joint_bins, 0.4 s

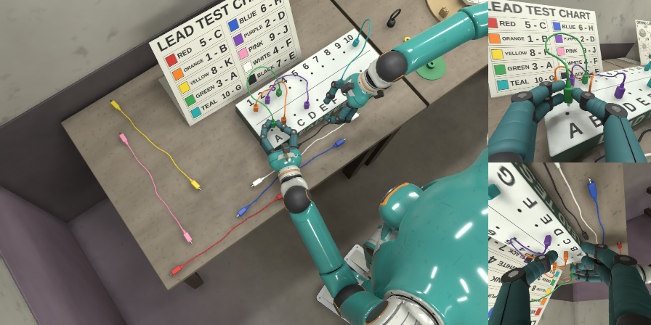R joints 77 80 -66 129 75 -55 -65, 445 -167 143, 33 35 -88, -73 68 0, 35, tips 0 -27 145, 12 25 147, -12 26 147. L joints 22 -5 -16 105 26 -34 61, 542 -47 100, 79 -60 -15, -61 -79 -3, 8, tips 0 11 143, 12 -15 146, -12 -14 147. Torso joints 456. Base. Camera 267 413 1351, 21 -24 -95, -77 -63 0

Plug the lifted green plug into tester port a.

124 132 129 137 119 132 138 72 128 128 128 128 128 128 128 128 128 126 127 126 123 127 135 125 0 128 128 128 128 128 128 128 128 128 128 128 128 128
